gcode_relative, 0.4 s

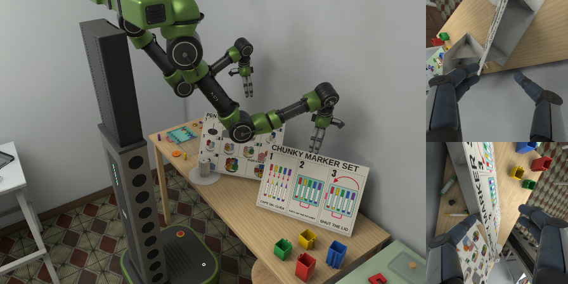R 540 -460 322, -31 -15 -94, -83 -44 34, 73, tips 0 -46 146, 12 45 147, -12 45 147. L 570 35 358, -15 -44 -89, 46 76 -45, 59, tips 0 39 145, 12 -38 147, -12 -38 147. Base. Camera -455 -1236 1169, 44 70 -56, 83 -55 -3

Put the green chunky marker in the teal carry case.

T1 G91 G1 X-1.0 Y0.8 Z0.8 A0.0 B0.0 C0.0 S73.7
T2 G91 G1 X-1.0 Y0.8 Z0.5 A0.0 B0.0 C0.0 S59.9
M100 (base) 16.4 19.6 0.1
